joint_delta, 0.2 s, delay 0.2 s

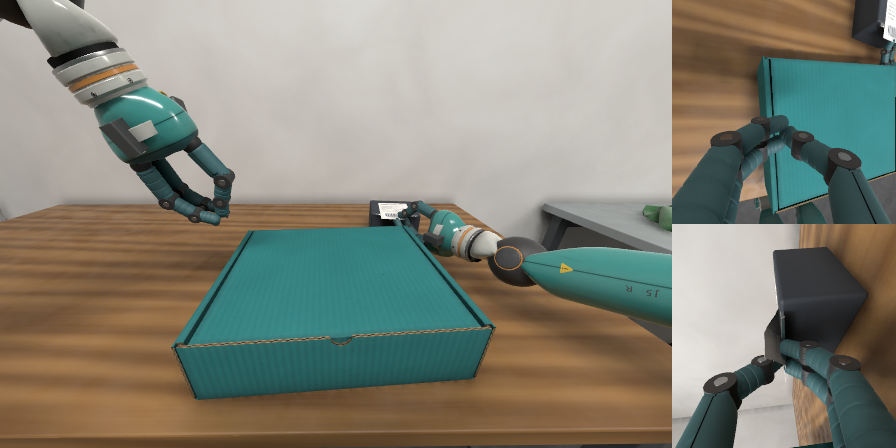R joints 45 39 -50 70 -99 -12 -23, 684 -157 875, 88 46 -8, -8 -1 -100, 0, tips 0 -7 145, 12 4 145, -12 7 146. L joints 58 58 -39 111 -107 81 -32, 493 165 968, 30 -30 -90, -4 -95 30, 0, tips 0 4 144, 12 -4 146, -12 -5 146. Torso joints 484. Base. Head 0 24. Camera 200 0 1075, 91 0 -40, 0 -100 0

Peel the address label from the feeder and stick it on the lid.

R416378798543293794530501t500510494i500495498m500491496 L500501501501500500500500t500498500i500502499m500500499 B500500500
